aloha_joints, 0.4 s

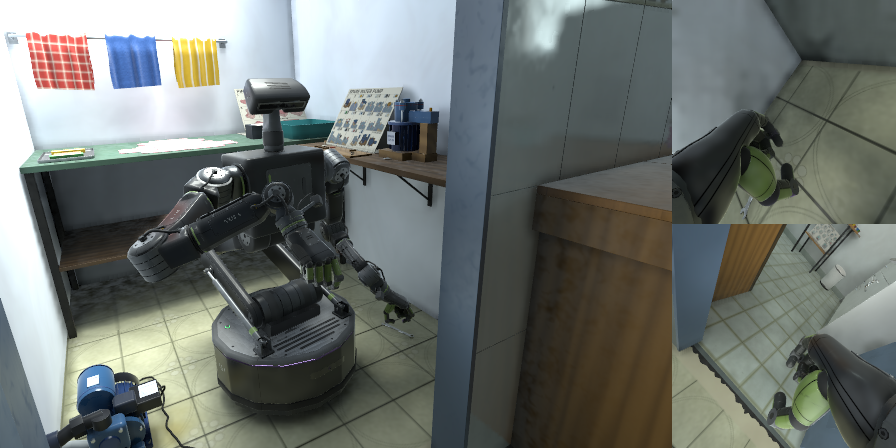R joints 66 50 -54 122 54 -90 52, 472 -183 607, 1 0 -100, 99 14 1, 23, tips 17 21 106, 17 73 107, 6 44 74, -10 40 66, -21 39 60. L joints -27 16 -9 104 -28 -65 81, 261 323 200, 0 1 -100, -58 -82 0, 14, tips 17 -27 106, 17 -68 108, 6 -43 74, -10 -40 66, -22 -39 59. Torso joints 14. Base. Camera 1121 -670 1027, -73 60 -32, 64 76 -3
[-0.473, 0.285, -0.162, 1.819, -0.487, -1.132, 1.420, 0.15, 0.017, -0.027, 0.106, 0.017, -0.068, 0.108, 0.006, -0.043, 0.074, -0.010, -0.040, 0.066, -0.022, -0.039, 0.059, 1.147, 0.874, -0.948, 2.130, 0.944, -1.577, 0.909, 0.24, 0.017, 0.021, 0.106, 0.017, 0.073, 0.107, 0.006, 0.044, 0.074, -0.010, 0.040, 0.066, -0.021, 0.039, 0.060, 0.014, 0.000, 0.000, 0.000]

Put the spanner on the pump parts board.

[-0.474, 0.283, -0.163, 1.824, -0.491, -1.135, 1.420, 0.15, 0.017, -0.027, 0.107, 0.017, -0.068, 0.108, 0.006, -0.043, 0.074, -0.010, -0.040, 0.066, -0.021, -0.039, 0.059, 1.143, 0.882, -0.944, 2.133, 0.946, -1.572, 0.907, 0.25, 0.017, 0.020, 0.106, 0.017, 0.074, 0.108, 0.006, 0.044, 0.074, -0.010, 0.040, 0.066, -0.021, 0.039, 0.060, 0.014, 0.033, 0.066, -0.011]
